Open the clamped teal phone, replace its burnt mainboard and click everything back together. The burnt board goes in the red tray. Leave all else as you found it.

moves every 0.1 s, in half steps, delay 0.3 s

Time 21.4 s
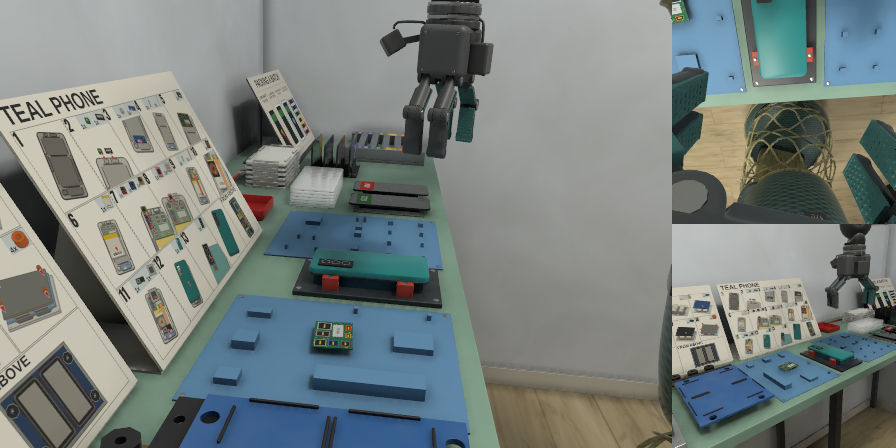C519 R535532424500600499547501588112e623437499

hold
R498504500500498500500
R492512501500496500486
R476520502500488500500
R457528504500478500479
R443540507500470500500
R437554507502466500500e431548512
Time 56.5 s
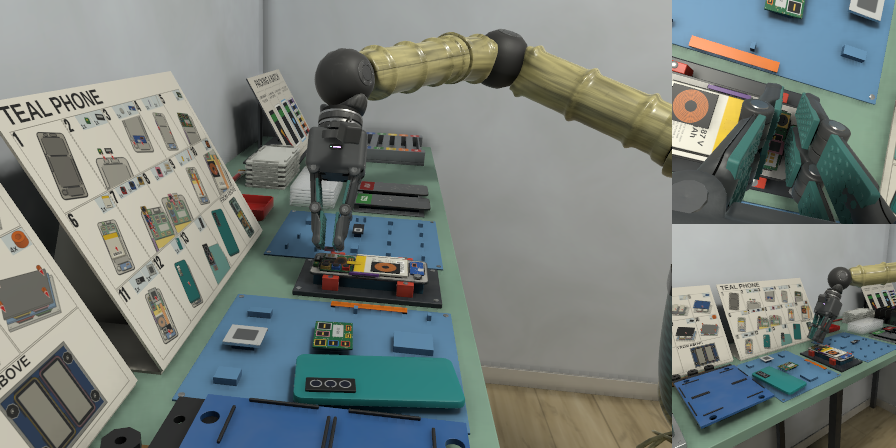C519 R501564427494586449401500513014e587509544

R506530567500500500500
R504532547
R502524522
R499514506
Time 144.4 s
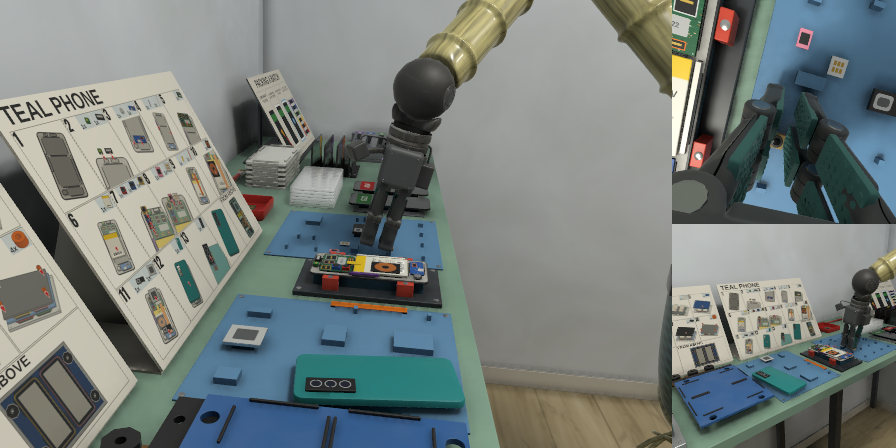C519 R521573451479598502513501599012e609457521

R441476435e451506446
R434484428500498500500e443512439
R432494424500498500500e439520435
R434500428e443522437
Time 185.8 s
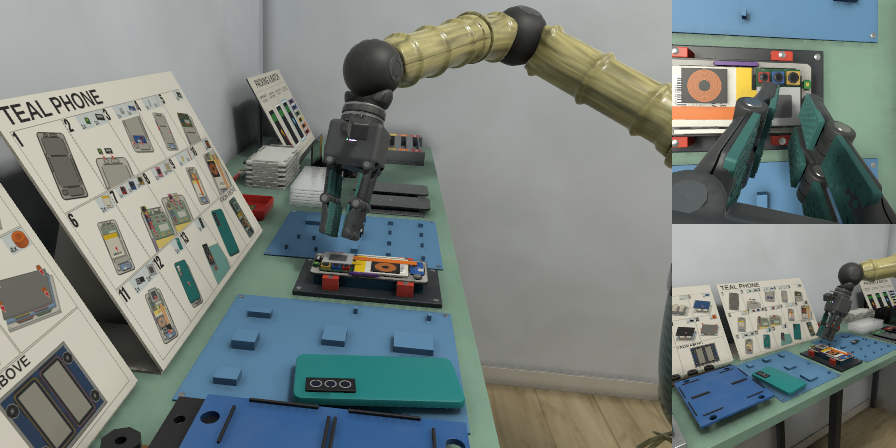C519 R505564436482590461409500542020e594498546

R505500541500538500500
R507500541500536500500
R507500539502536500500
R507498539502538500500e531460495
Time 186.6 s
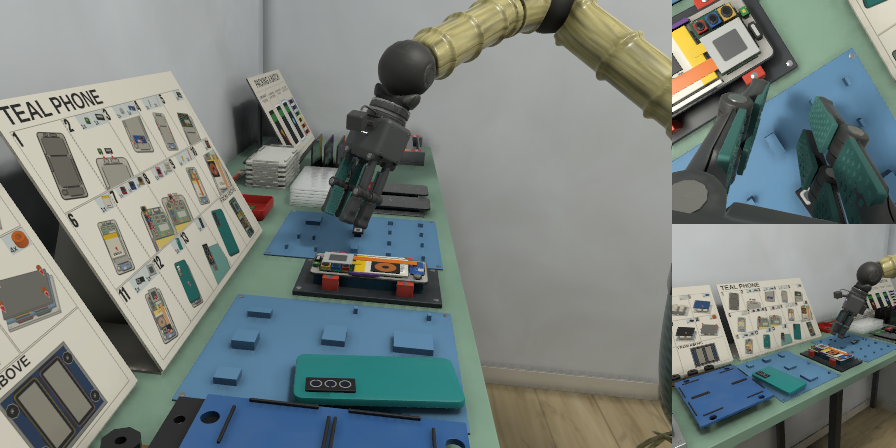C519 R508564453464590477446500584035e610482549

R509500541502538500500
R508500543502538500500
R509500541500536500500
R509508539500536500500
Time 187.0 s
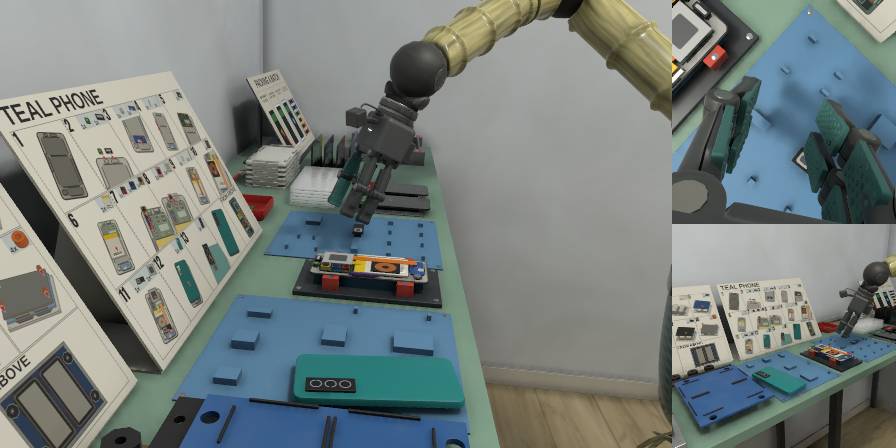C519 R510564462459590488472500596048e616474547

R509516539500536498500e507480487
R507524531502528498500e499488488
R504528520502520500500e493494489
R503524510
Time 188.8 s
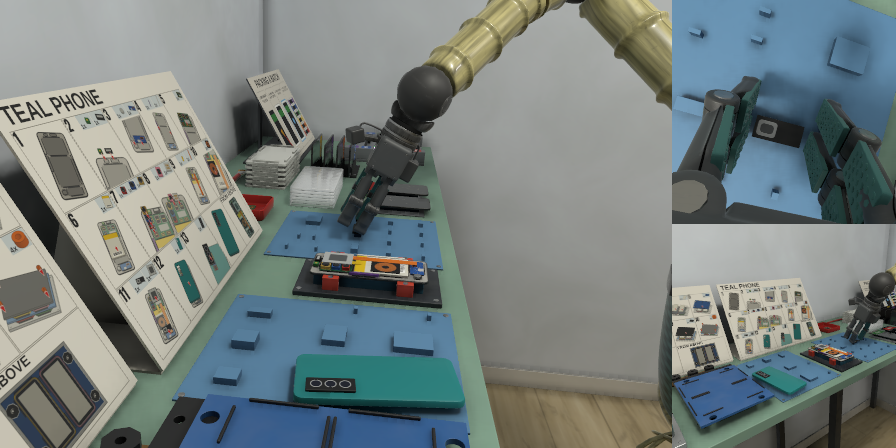C519 R513573475458591504510501599048e619467543

R500498498500500500486
hold
hold
hold
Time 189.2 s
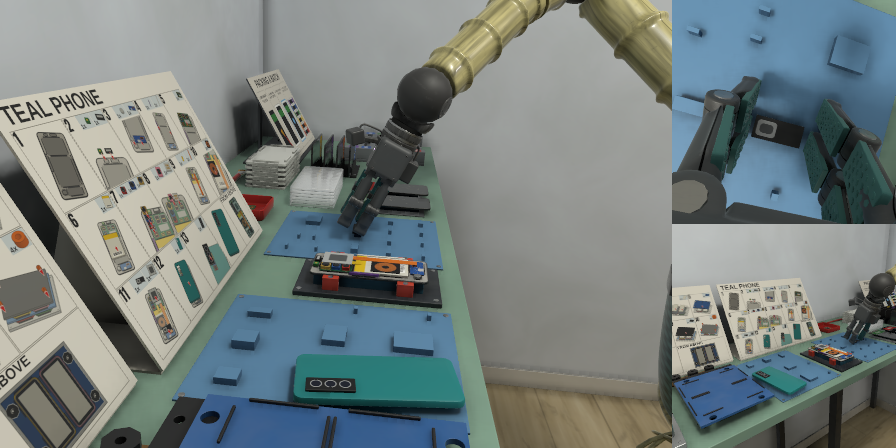C519 R513574475458591504510501599048e618467543

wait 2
R500494500500500500490
R500488498
R503480492
R506474482e505490494
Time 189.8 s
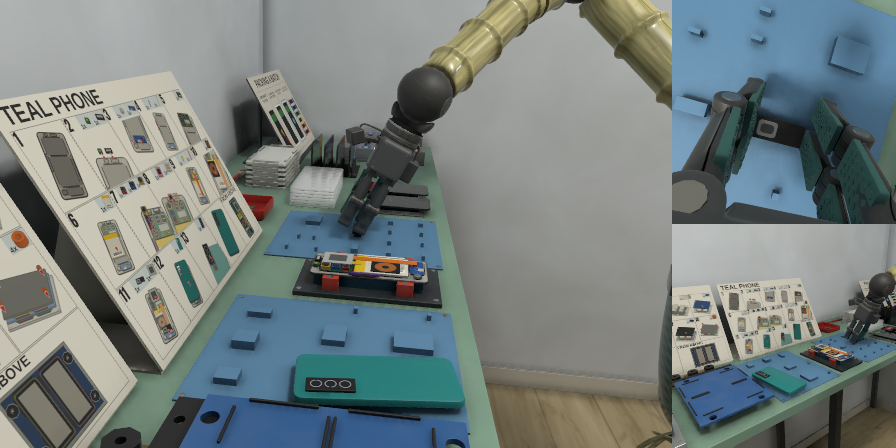C519 R513574475458591504510501599041e618467543

R516470455e500480480
R526470430e495470461
R534474409e489462447
R539482401e481464438
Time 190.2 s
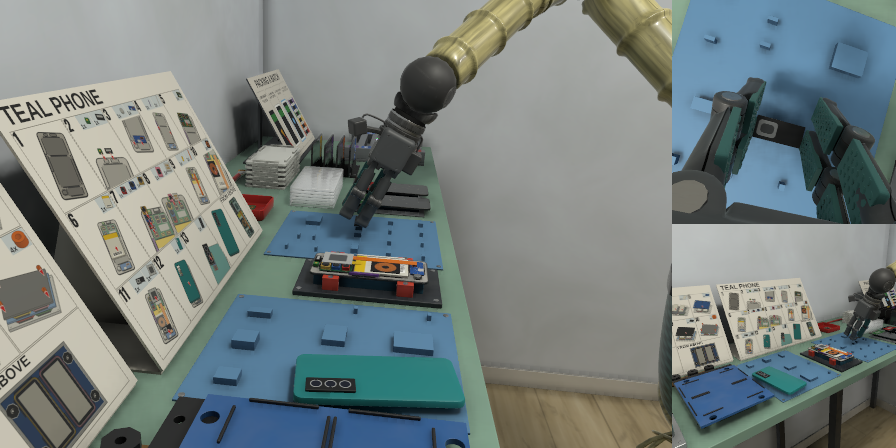C519 R514569472458591504511501599041e620465542

R539492399500502500500e478466434
R539498399e474470431
R537500399e472472429
R535502403e474474429
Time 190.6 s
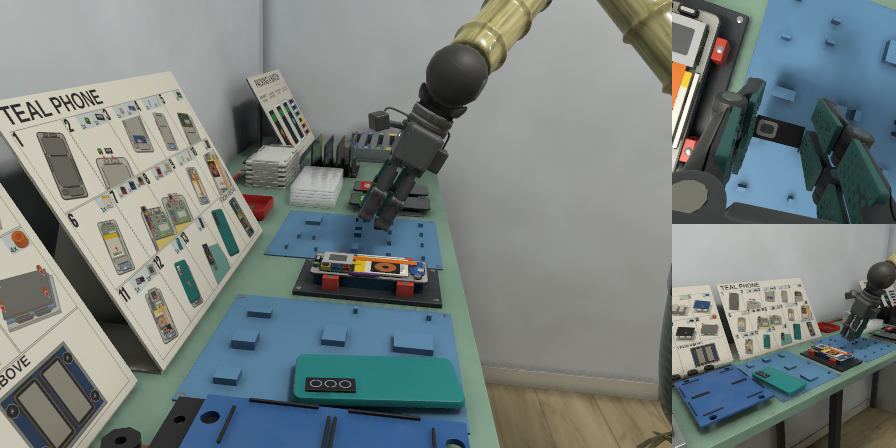C519 R521564453458590504511500599041e618458531

R529510422500500498500e477484440
R521514446e482492456
R510512473e488498479
R505508490498500500500
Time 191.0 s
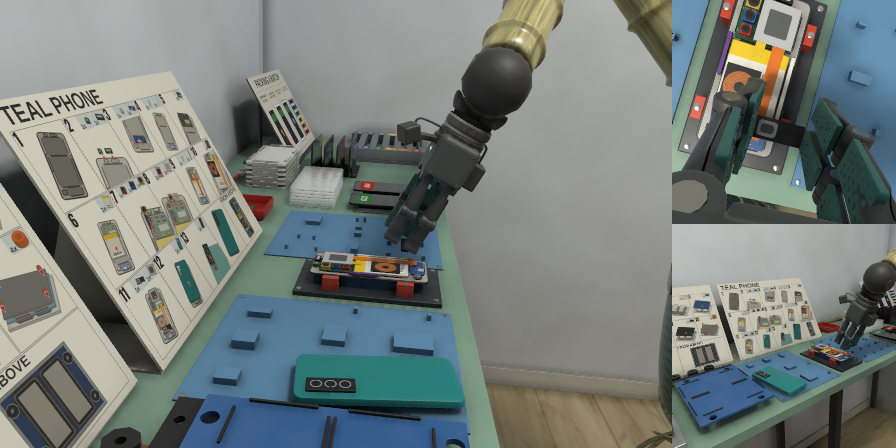C519 R529564432458590505512500599041e612451516

hold
R500502500
hold
hold
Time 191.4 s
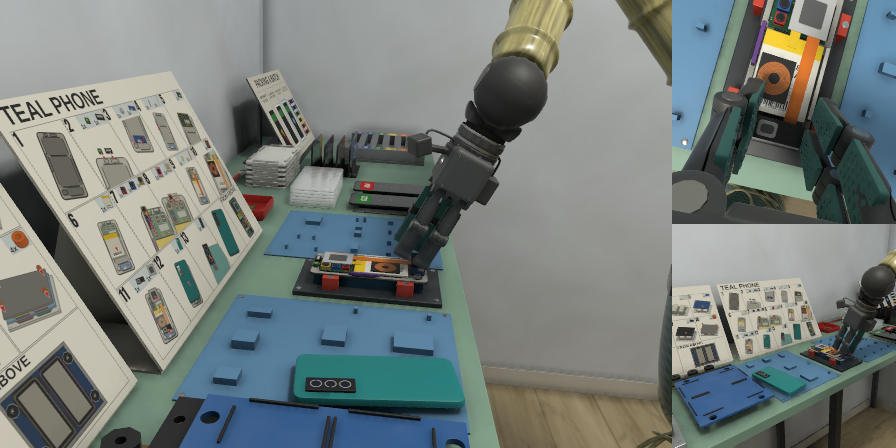C519 R531567426458591505512500599041e609450509

R500504500500500502500
R500508500498502502500
R500510500
R500508500
hold
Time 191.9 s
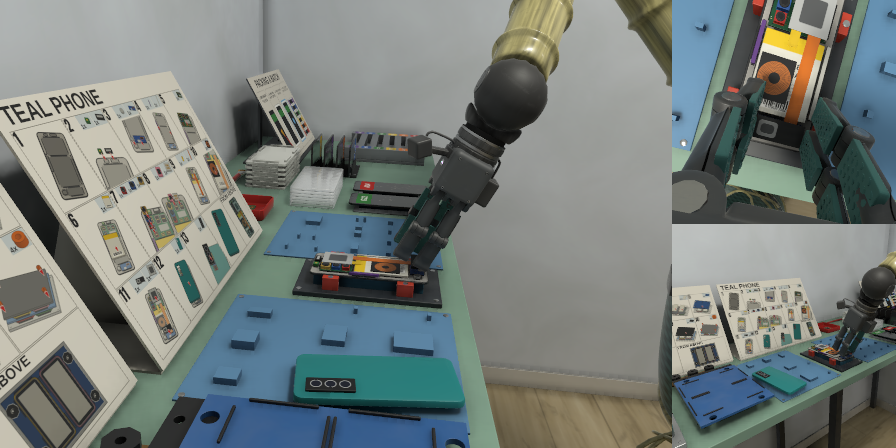C519 R531568426458590504512501599041e609450509

hold
hold
R500500500500500500510
R500500500500500500507
hold
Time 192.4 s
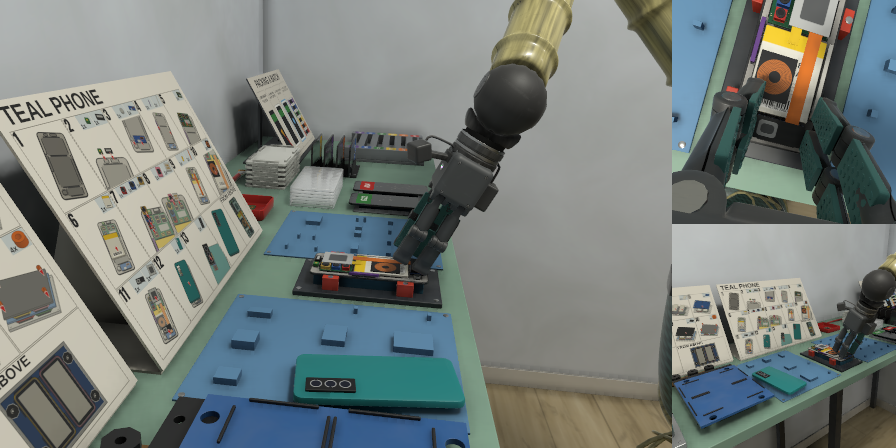C519 R531569426458590504513502599041e608450509

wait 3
R500498500
R500494500
R500492500
R498490500500500500472
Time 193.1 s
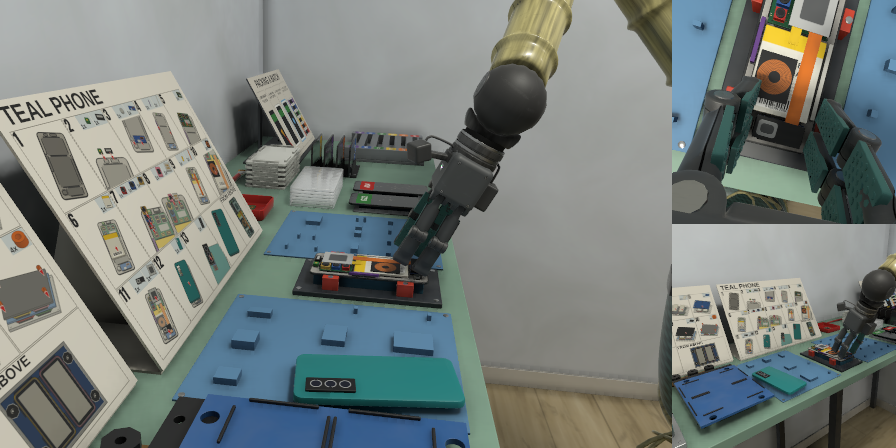C519 R531569426458590504513502599048e608450509

R492492499
R488496501502498500500
R488500501
hold
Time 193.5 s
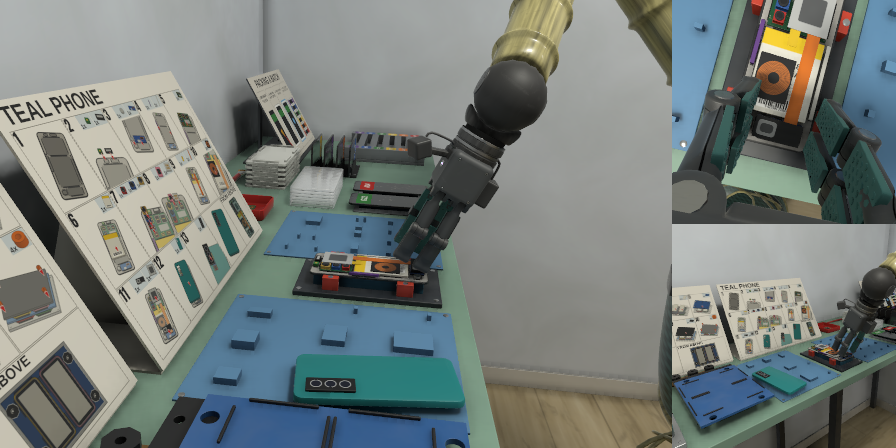C519 R531567426458590504513502599048e609450509

R498504500
R500506500
R498508500e492506501
R498510500e490508501
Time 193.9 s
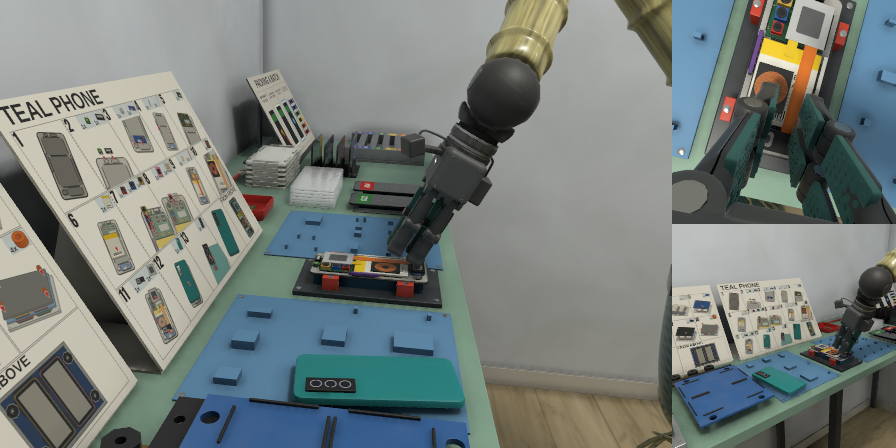C519 R529567427458590505512501599020e608450509

R498514500
R498520500
R498522500500500498500
R496524500
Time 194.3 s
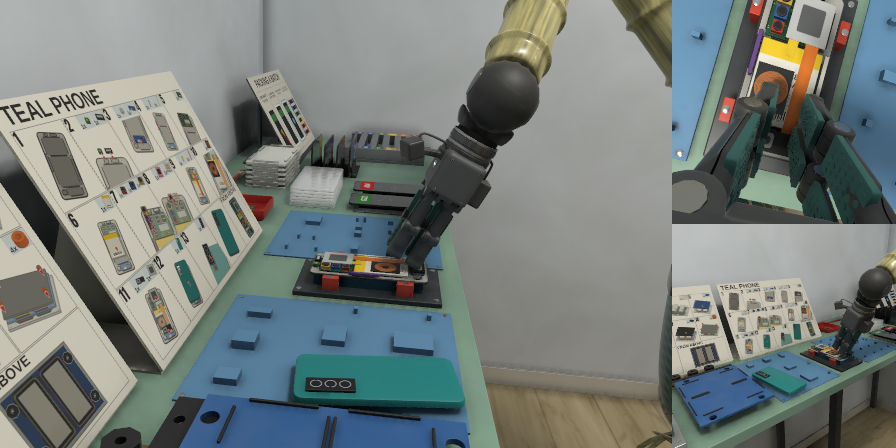C519 R529568427457590505512501599020e607451509

hold
R498524500
hold
hold
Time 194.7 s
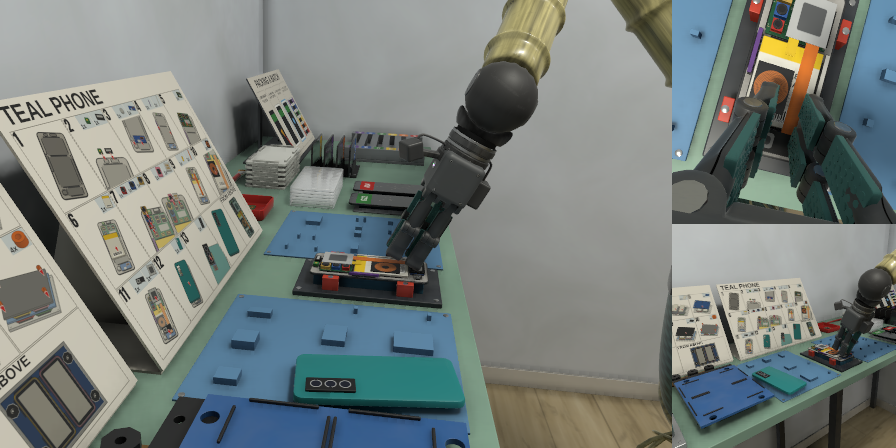C519 R529568427458591505512501599020e607451509

R498518500
R498512500
R500508500
R500504498
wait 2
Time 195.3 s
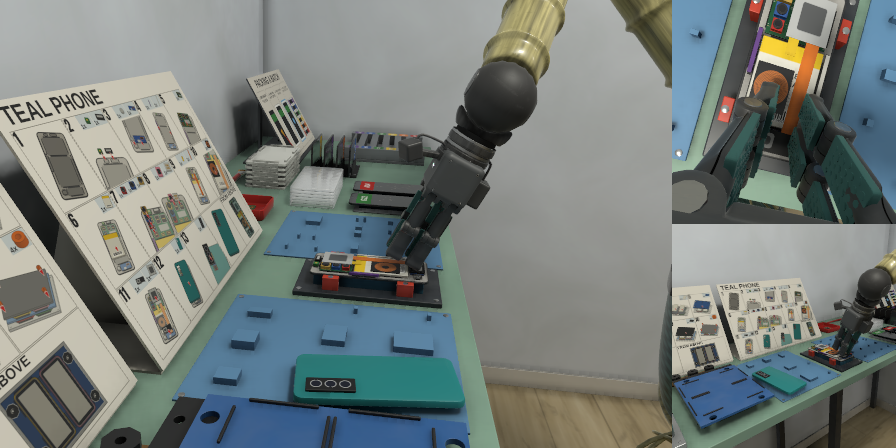C519 R529568427459591505512500599020e607451509

R500500498
R500496498
R500488498
R498482496e503500506
R495480484500500496500
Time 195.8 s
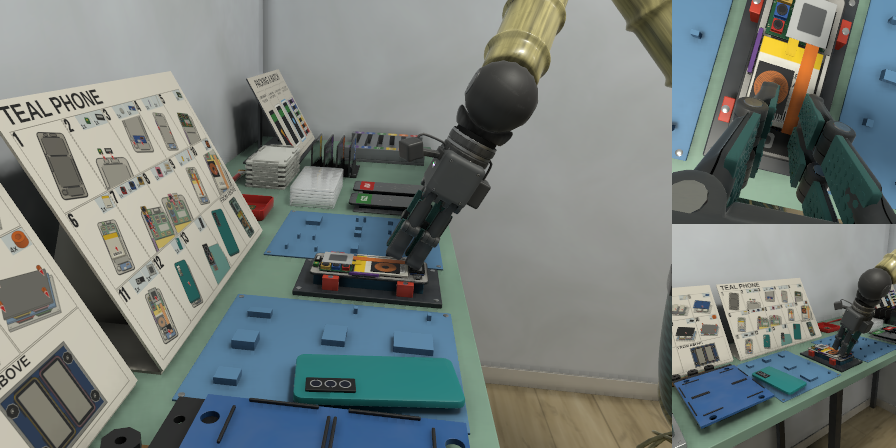C519 R529568427458591505512500599020e607451509

R491484465501498492516
R483490436499496488500e461516468
R479496414499494484530e442526455
R476502406500494482500e430534446
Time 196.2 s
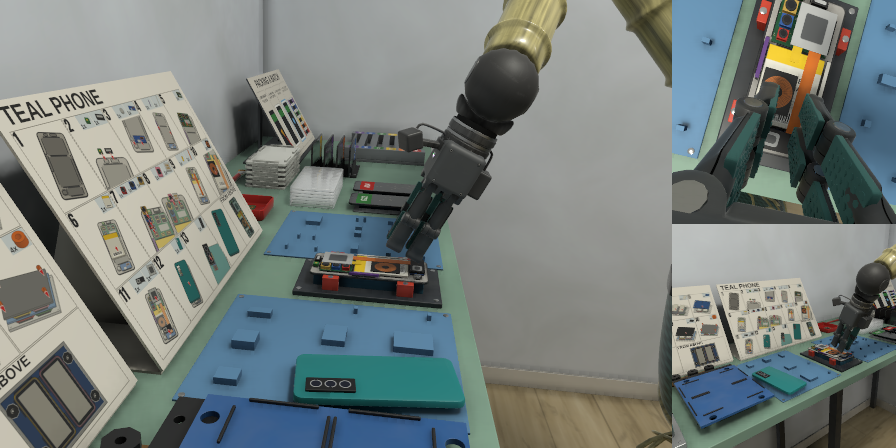C519 R528564424460592505512500599020e608451509

R474506401498494480524e427540439
R475508399498494480500e429544436
R475510399498494480516e432548432
R477510400498494480500e434550430
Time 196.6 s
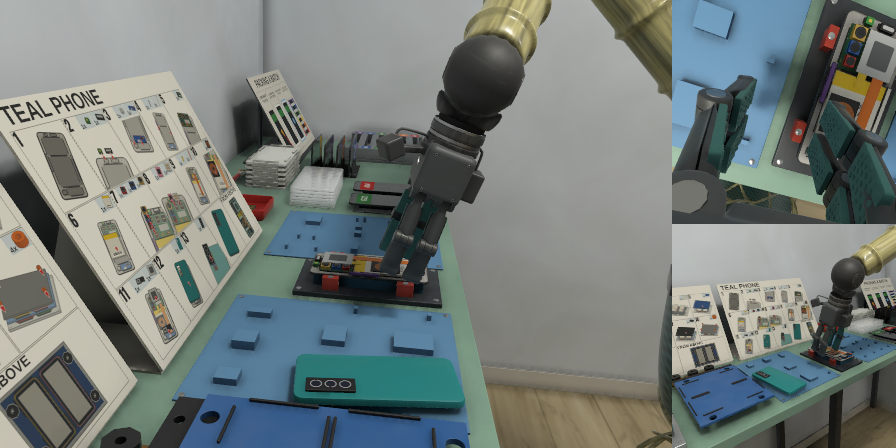C519 R524564406471596503508499600058e596456500

R477510400498494482500e438552426
R478514404498494482500e442554425
R480518410498494482500e448556427
R484522430499496486500e461546440
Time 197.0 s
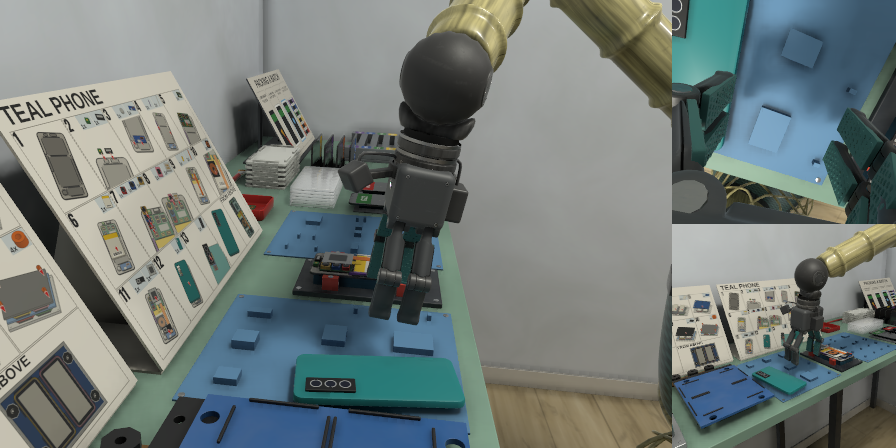C519 R518565384487599501503500600082e581466485

R490524453499498492500e473534460
R496518476e486520481
R499514492e495510494
hold
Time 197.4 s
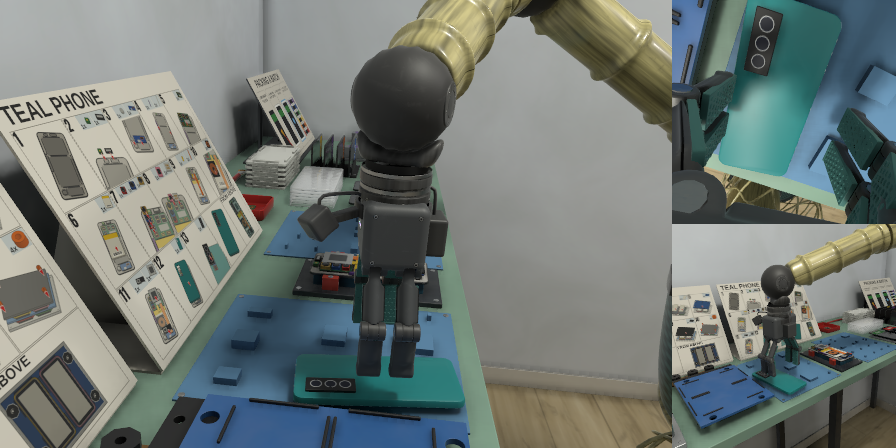C519 R514570367499600500500500600082e570477469

hold
hold
hold
R500508500
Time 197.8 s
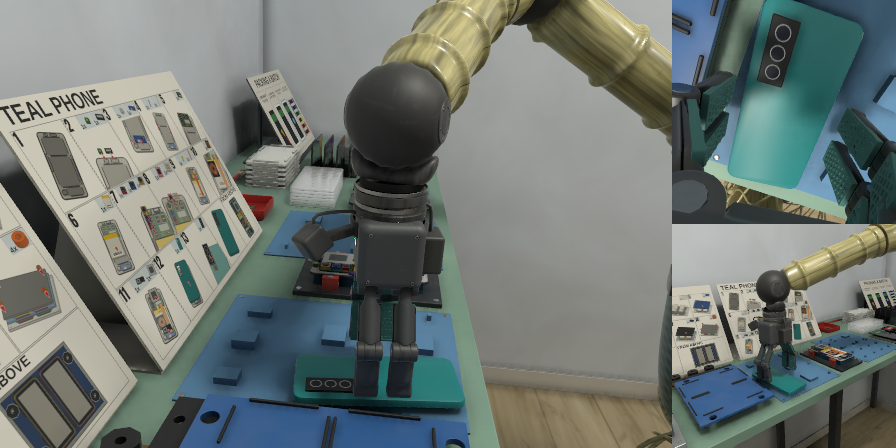C519 R514572365500600500500500600082e568480466

R502514500
R502516500
R500514502
R500512502
R500508500
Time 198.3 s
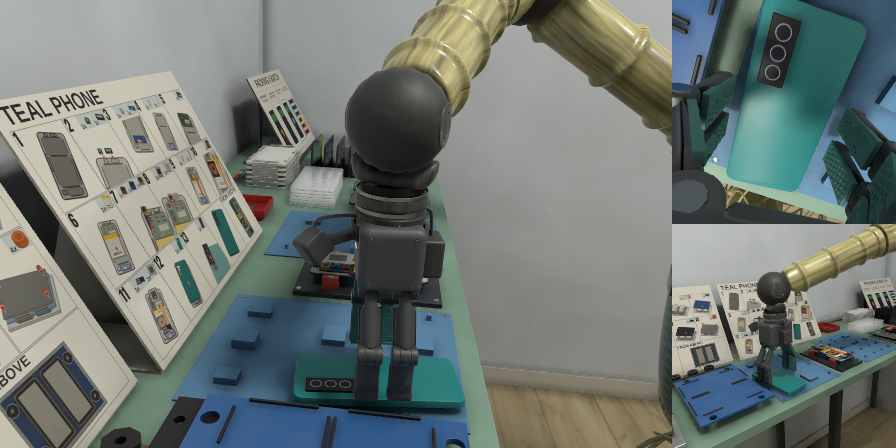C519 R514573365500600500500500600082e568480466

R500506498
hold
hold
R500500500500498500484
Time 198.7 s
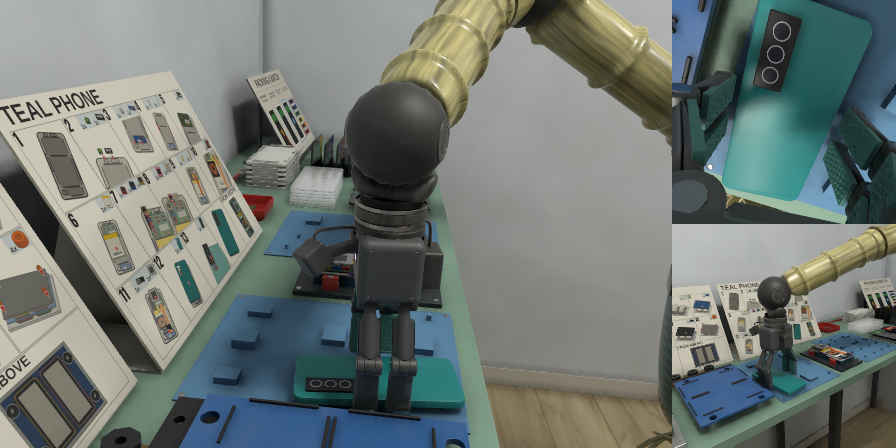C519 R514576365500600500500500600082e568481466

hold
hold
hold
hold
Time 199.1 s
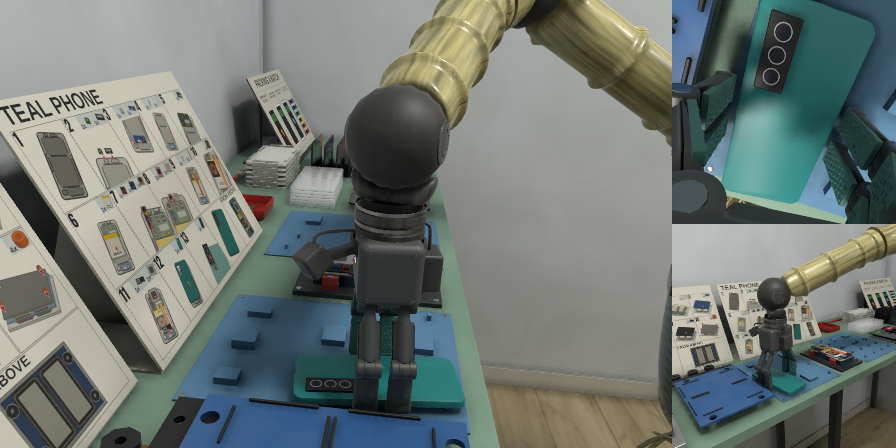C519 R514577365500600500499500600082e568481466

hold
R500494500500500500490
R502488502
R501478508500502500500
R500470518e506490521
R500466542500502500500e512486543
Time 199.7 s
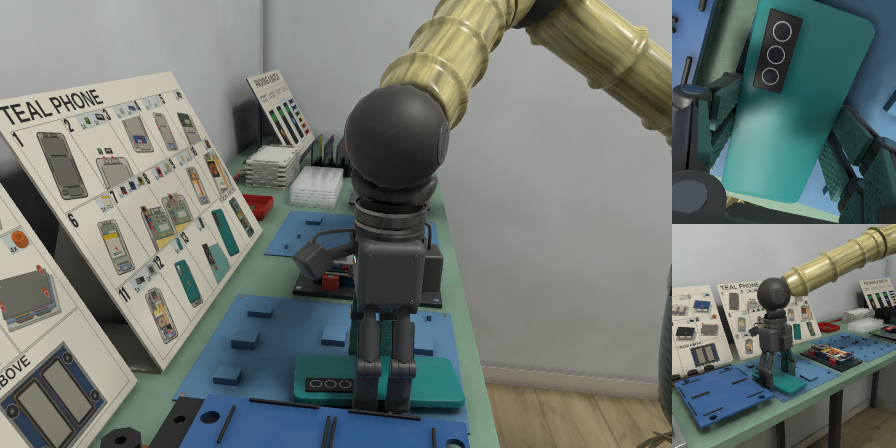C519 R514576365500600500499500600073e568481466

R502468570500504498500e519480564
R504470593500506498500e525478578
R503474603500506500500e531478587
R503486607500506500500e531484587
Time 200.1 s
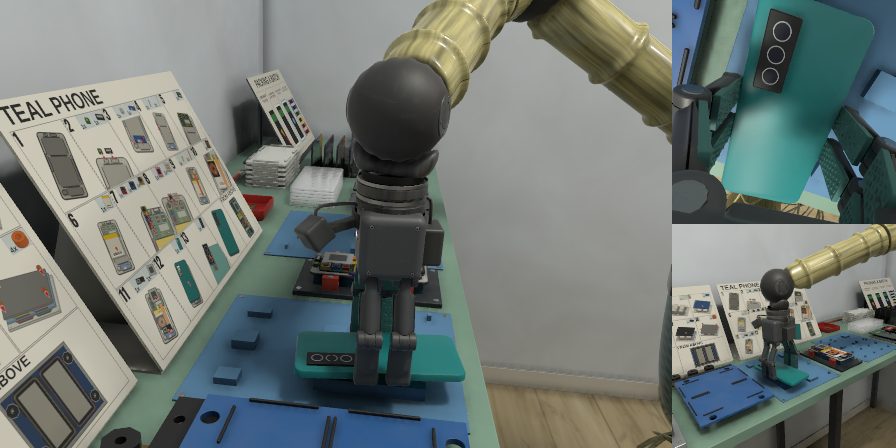C519 R514571370499600500500500600073e570478471

R503492607500508498500e531490585
R503498607502508498500e531494581
R503500607502506500500e533496579
R503502605502506500500e535498577
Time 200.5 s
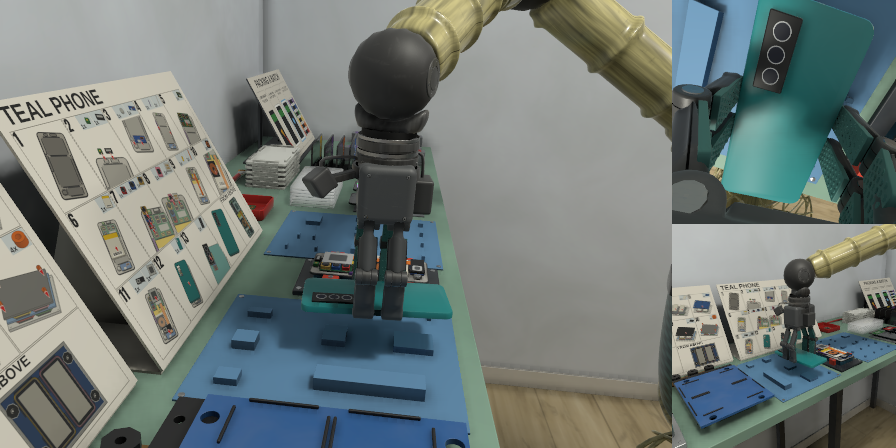C519 R515565391499600499504501600073e576474489

R504502599500506498500e534500571
R501508578500504498500e525504554
R501514552502504500500e517504536
R502514526502502500500
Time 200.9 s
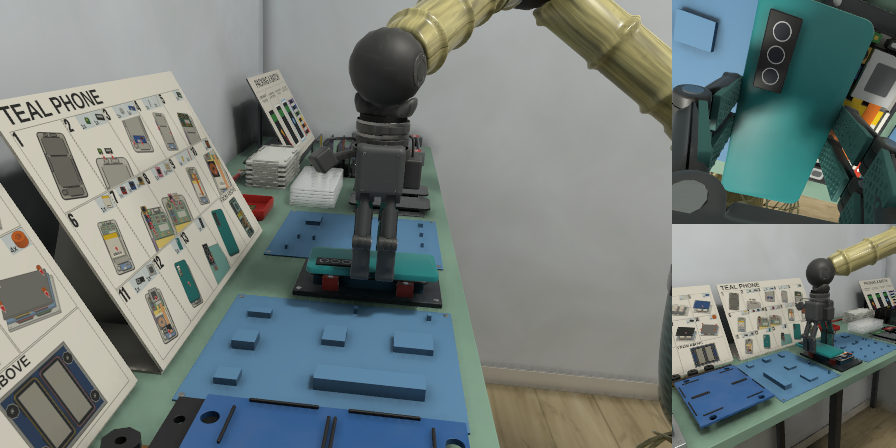C519 R515565414499600499509501600073e583473507

R499508508
R500504502
hold
hold
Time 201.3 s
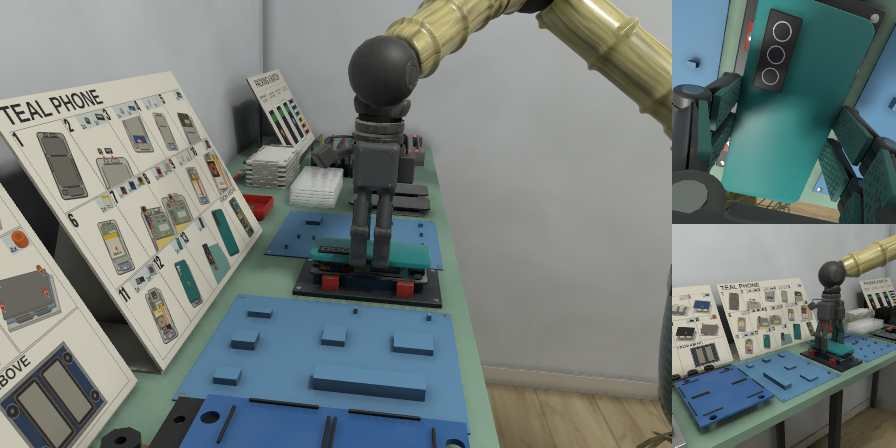C519 R516568427500600499512501599073e588474516

hold
R500506498
R502514498502502500500
R502516500
R500512500
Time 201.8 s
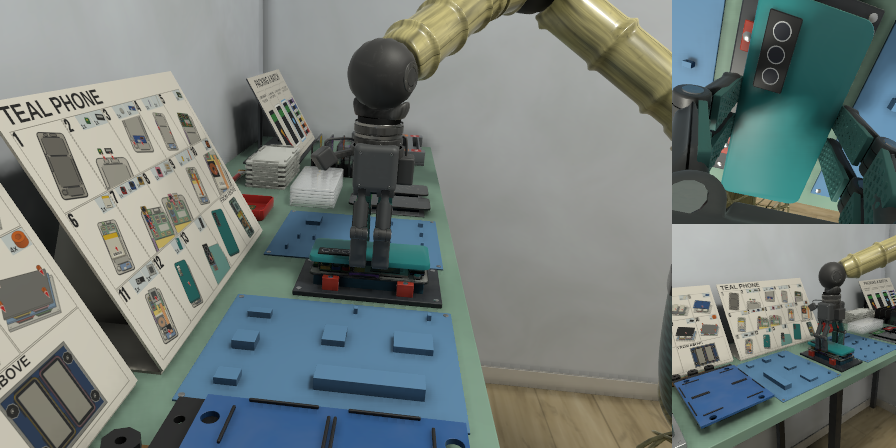C519 R516568427500600499512501599073e587474516

R500510500
R500508500
R500508498
R500510500
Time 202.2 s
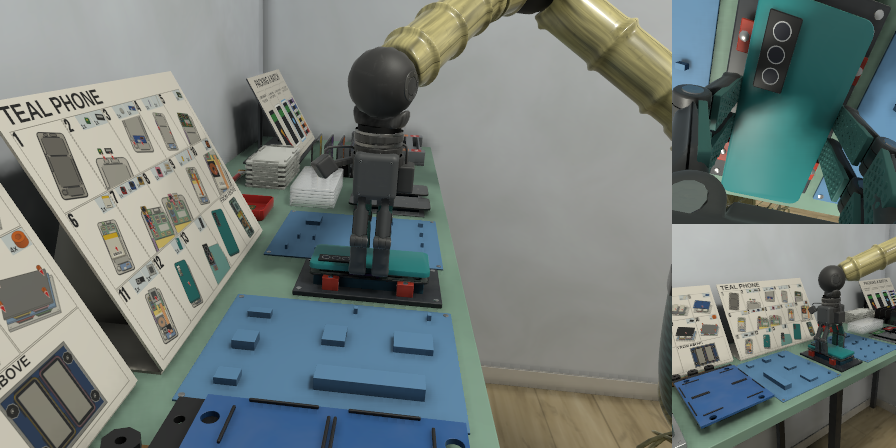C519 R516571427500600500513500599073e587474515

R500516500
R500522500
R500526500500500500500e492516505
R500528500e492516505
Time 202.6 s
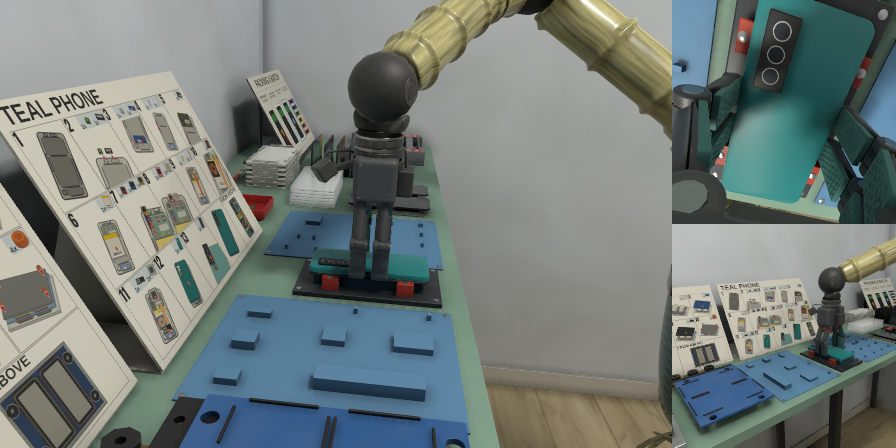C519 R516572427500600500513500599073e586474515

R500528500
hold
hold
R500516500
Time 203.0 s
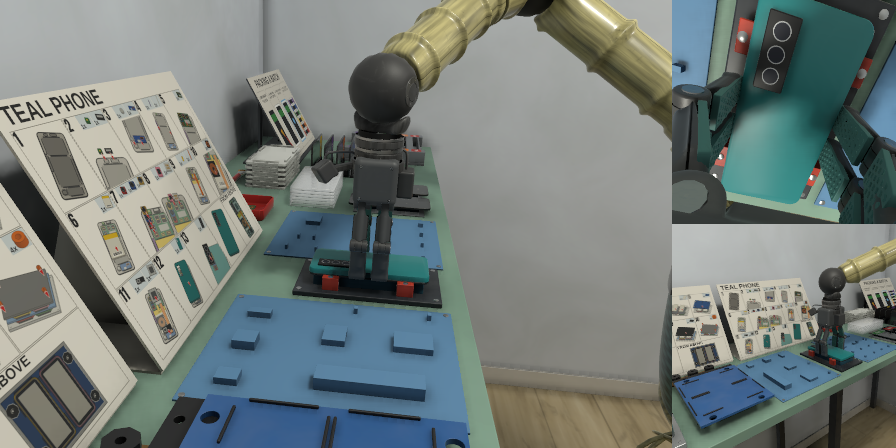C519 R516573427499600500513500599074e586475516

R500510500
R500504500
R500500500
R500498500
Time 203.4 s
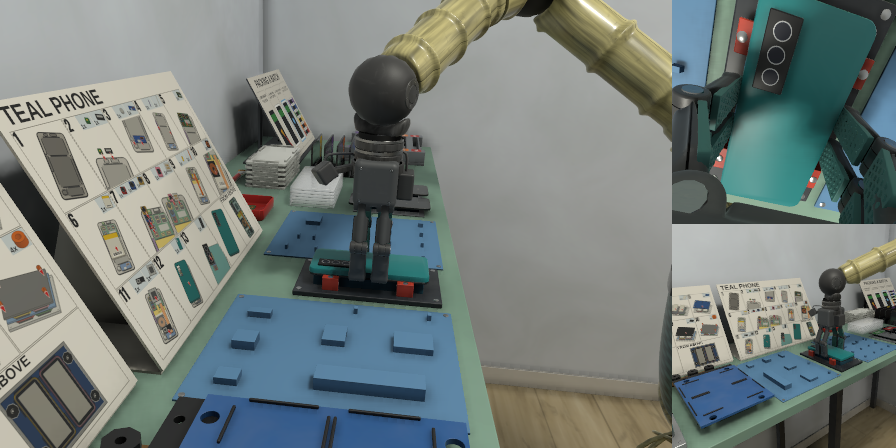C519 R516573427499600500513500599074e586475516

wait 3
R500500500500500500510
R500500500500500500508
hold
hold
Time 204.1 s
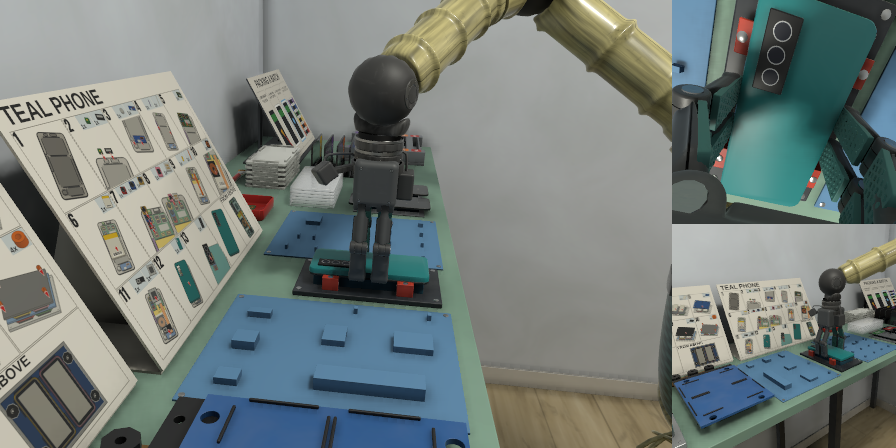C519 R516573427499600500513500599074e586475515

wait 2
R500494500
R500484500
R502470500e508492503
R506458499500500500516e512488505
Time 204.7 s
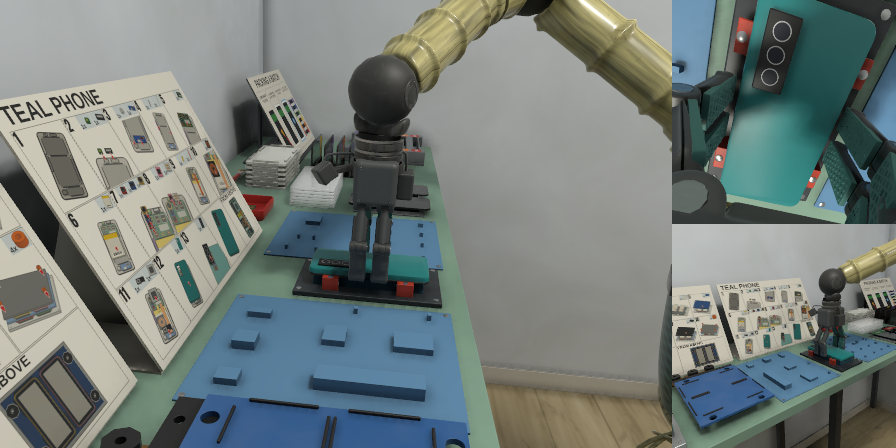C519 R516573427499600500513500599082e586475515

R518450498e522478506
R537448495500500500529e532470507
R551448492e537468509
R555450493e537468511
